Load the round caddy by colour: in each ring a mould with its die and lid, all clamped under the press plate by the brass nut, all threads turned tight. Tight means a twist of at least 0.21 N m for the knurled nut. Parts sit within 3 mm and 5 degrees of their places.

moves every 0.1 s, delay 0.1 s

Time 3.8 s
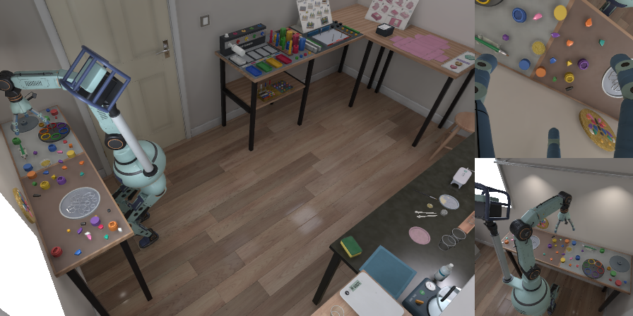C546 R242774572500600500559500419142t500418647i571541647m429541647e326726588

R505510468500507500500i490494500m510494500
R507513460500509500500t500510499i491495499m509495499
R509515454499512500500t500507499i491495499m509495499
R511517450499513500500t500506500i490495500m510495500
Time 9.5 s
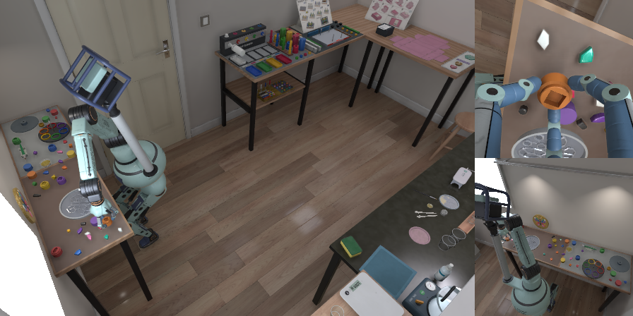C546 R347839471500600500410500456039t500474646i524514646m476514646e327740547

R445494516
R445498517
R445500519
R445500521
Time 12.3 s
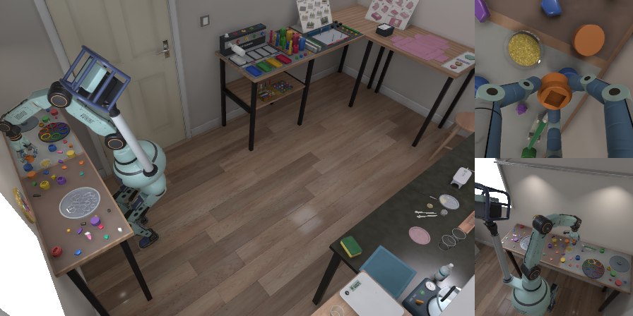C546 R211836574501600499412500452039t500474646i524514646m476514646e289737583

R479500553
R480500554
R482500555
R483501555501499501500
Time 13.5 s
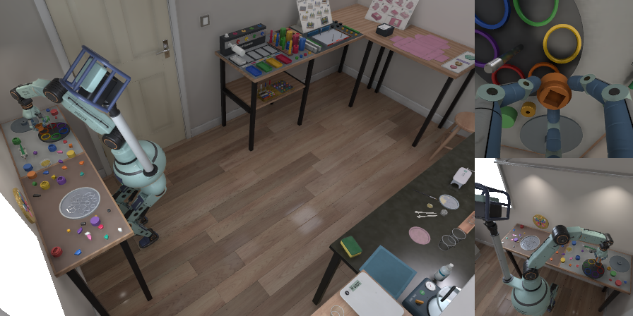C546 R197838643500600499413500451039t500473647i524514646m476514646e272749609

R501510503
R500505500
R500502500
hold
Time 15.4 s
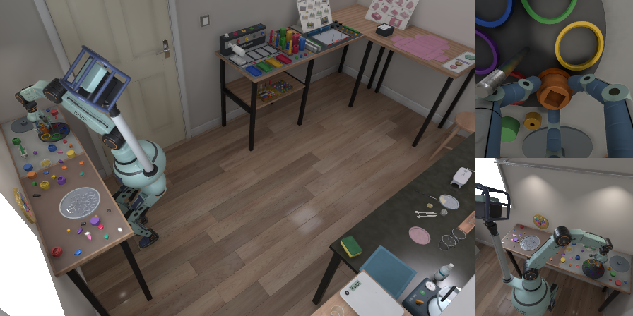C546 R198846645500600500413500450039t500473646i524514646m476514646e270750610

R500500500
hold
hold
R500501500t500503499i497498499m503498499
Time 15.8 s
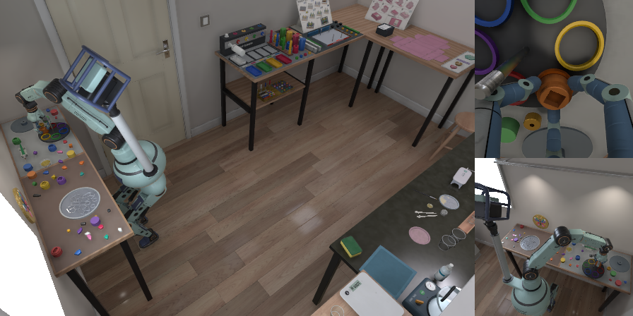C546 R198846645500600500413500450039t500474646i524514646m476514646e270750610

R500502500t500501500i499500500m501500500
Rt500498500i502501500m498501500
R500501500t500496500i504502500m496502500
R500499500t500488500i510505500m491505500
R500496500t500489500i509505500m491505500
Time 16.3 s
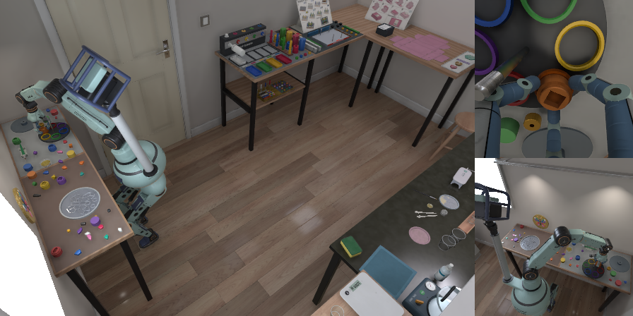C546 R198847645500600500413500450043t500471646i526515646m474515646e270750610

R500488500i506504500m494503500
R500480501m498501500
R500467502
R500458505
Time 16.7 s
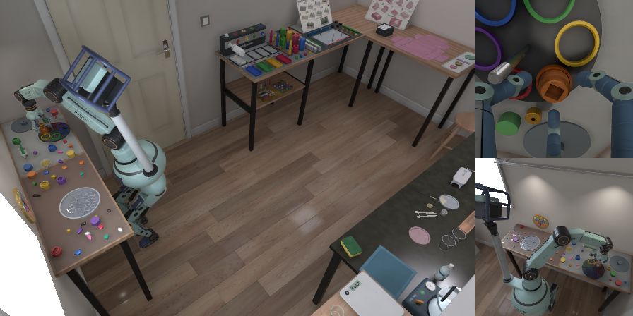C546 R198842645500600500413500450063t500461646i534520646m466519646e271749610

R499453515
R498457525499500500500
R500474536
R505492537499500501500
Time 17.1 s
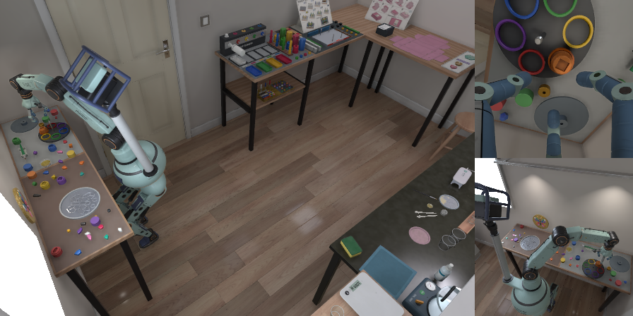C546 R197823651500600500413499450063t500460646i534520646m466519646e274747612

R514502506
R522504470500500501500
R525503450500500501500
R524503448
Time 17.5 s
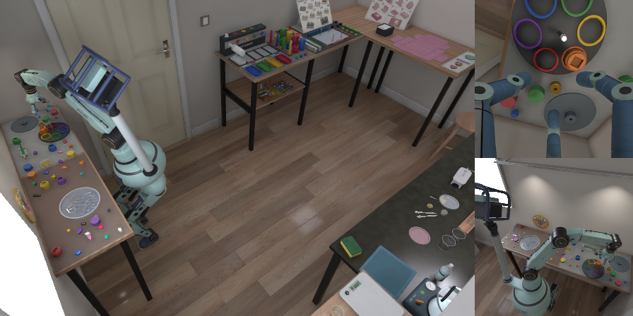C546 R203821654498600498413498450063t500460646i534520646m466519646e278744612

R522503449499500500500
R522503448499500501500
R522503449
R523503448499500500500
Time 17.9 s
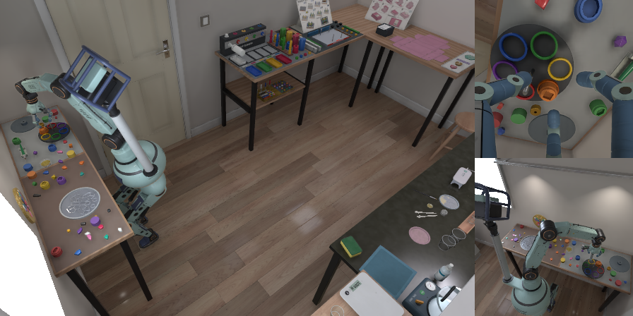C546 R213823631496600498413496450063t500460646i534520646m466519646e291735599

R522503449498500500500
R522503449
R522503448499500501500
R522503449499500501500
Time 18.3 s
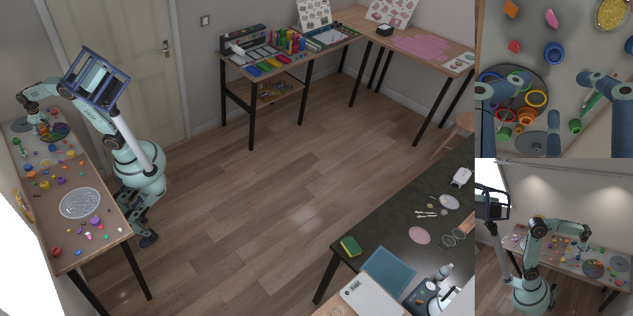C546 R223824608496600497413495451063t500460646i534520646m466519646e303730590

R522503449498500500500
R522503449498500500500
R522503449
R522503449498500501500
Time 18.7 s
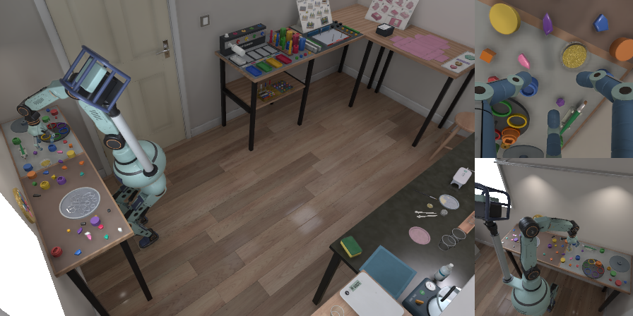C546 R232826586494600496413493451063t500460646i534520646m466519646e315727587

R522503449
R522503448
R522503448498499500500
R522503448498499501500
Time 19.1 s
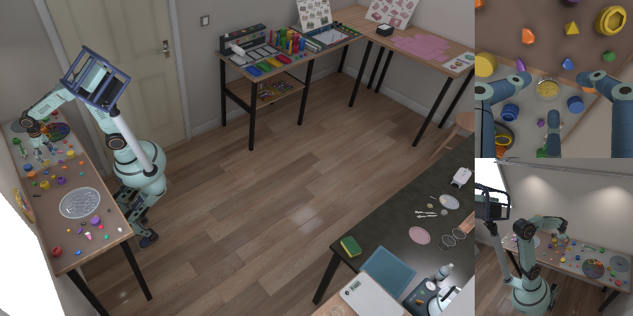C546 R242827564493600496413492451063t500460646i534520646m466519646e321726588

R522503448
R522504448
R522504447499500500500
R521503447
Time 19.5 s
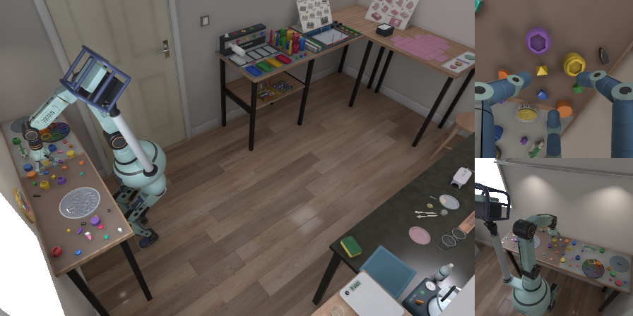C546 R252829542492600495414490450063t500460646i534520646m466519646e320726588

R522503447
R522504447
R521504448
R521504448
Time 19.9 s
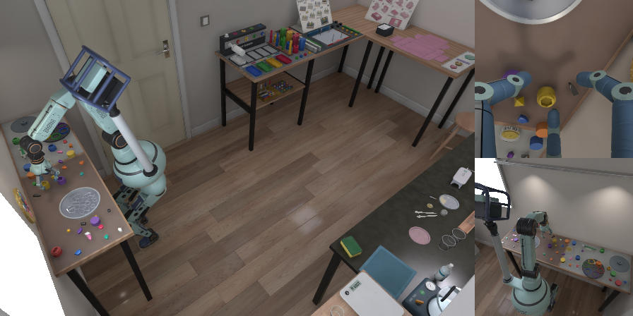C546 R262830519491599495414490450063t500460646i534520646m466519646e315728583

R522504447
R522503448
R519503454
R516503463
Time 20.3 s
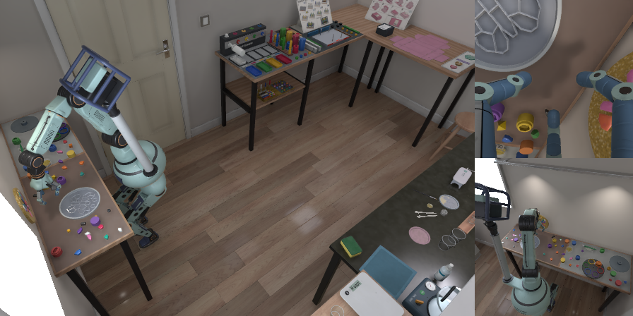C546 R271831496491600495414490450063t500460646i534520646m466519646e310732570

R512502472
R508501481
R503501491499500500500
hold
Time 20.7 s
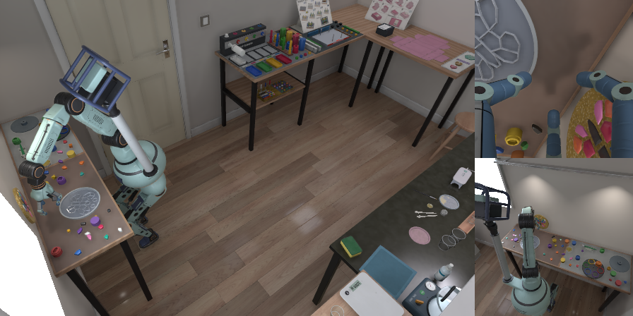C546 R277832484492600495414490450063t500460646i534520646m466519646e309735562

hold
R504501492
R508501482
R512502472
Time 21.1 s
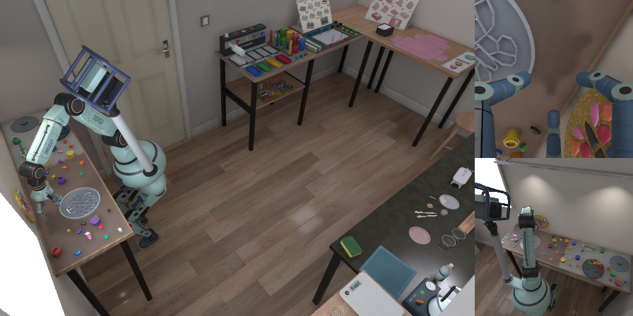C546 R278833482492599494414490451063t500460646i534520646m466519646e309736561

R514502465
R517503460
R519503457
R519503457
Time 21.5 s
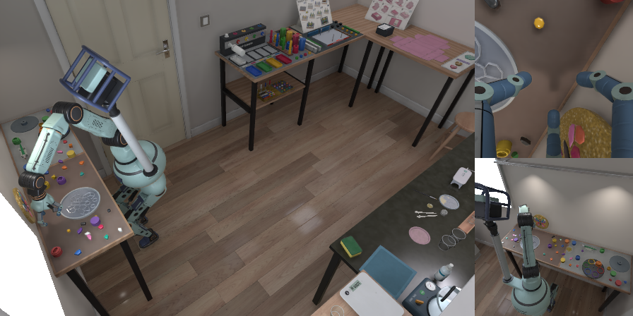C546 R284833467492599494414490450063t500460646i534520646m466519646e309742550

R519503457
R520504456
R519506458
R516510464
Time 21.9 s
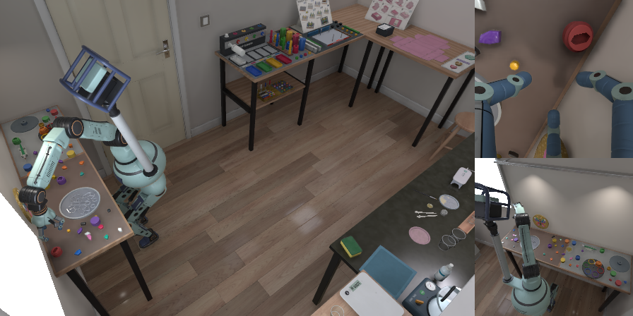C546 R292835448492599495414490450063t500460646i534520646m466519646e311752535

R512513472
R508513483499500500500
R504512491
R501508496
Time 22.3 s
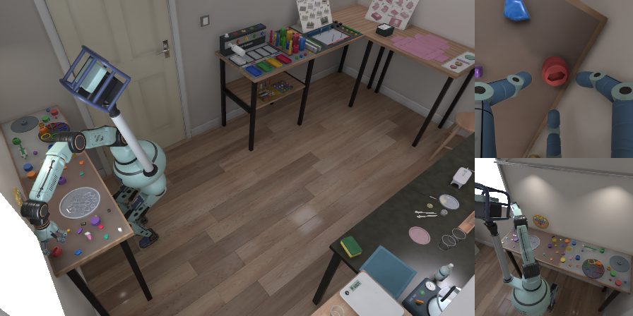C546 R298840436492599494414490451063t500460646i534520646m466519646e314763524

R500505499
hold
hold
hold
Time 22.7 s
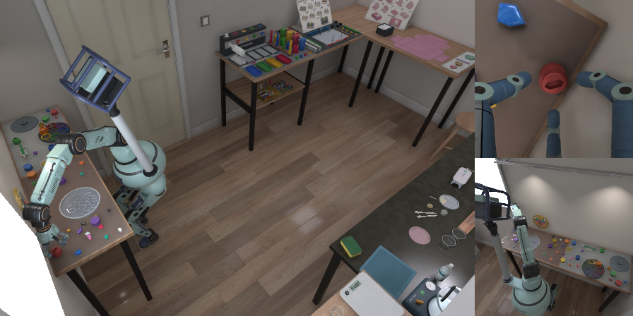C546 R298842435492599494414490451063t500460646i534520646m466519646e314764523

R499506499t500504500i496498500m504498500
R499513498
R500518498t500504500i496498500
R500517500t500504500i496498500m504498500
